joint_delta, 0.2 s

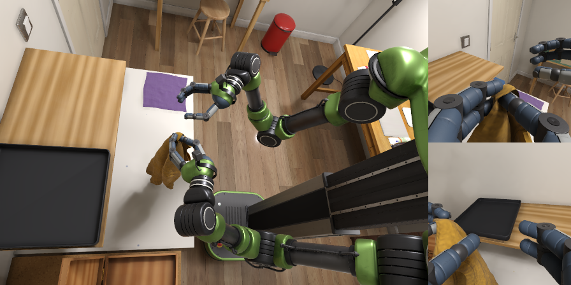R joints 23 12 133 80 -97 65, 573 -206 1399, 89 37 -27, 38 -93 0, 44, tips 0 -31 146, 12 30 147, -12 30 147. L joints -12 26 109 81 -98 55, 589 -97 1393, 48 -83 -28, -86 -50 1, 0, tips 0 5 146, 12 -5 148, -12 -6 147. Torso joints 816. Base. Camera 649 195 2041, -23 -40 -89, -97 -1 25

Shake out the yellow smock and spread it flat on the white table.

R563478502564481459501t500500500i500500500m500500500 L505514502509495513500t500467478i500525486m500526486
